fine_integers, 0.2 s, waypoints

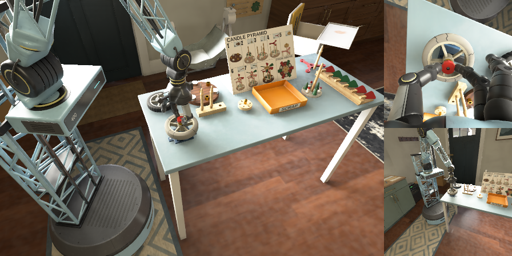R 531 111 120, 0 -1 -100, -68 73 0, 27, tips 0 -26 176, 30 94 176, 0 24 178, -30 94 176. Base. Camera 696 -636 803, -11 70 -70, 99 13 -3
53113,11073,11956,11529,-29193,70,2695,0,-2585,17561,3034,9396,17593,0,2440,17787,-3034,9402,17590,0,0,0

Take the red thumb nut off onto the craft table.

53110,11161,11997,17806,-25859,78,1226,0,-653,16789,3034,9403,17586,0,-464,16586,-3034,9408,17584,24,1,-2
